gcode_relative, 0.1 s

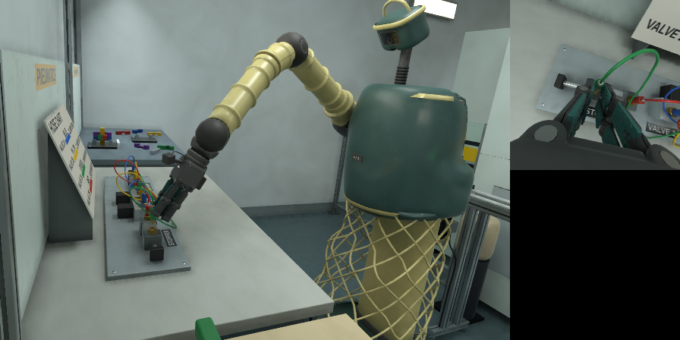R 958 161 111, 52 -1 -86, -2 -100 0, 14. Camera 1125 1015 448, -43 -87 -24, -90 42 10

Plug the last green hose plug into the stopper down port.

G91 G1 X0.1 Y0.0 Z-4.2 A0.0 B0.0 C0.0 S0.0
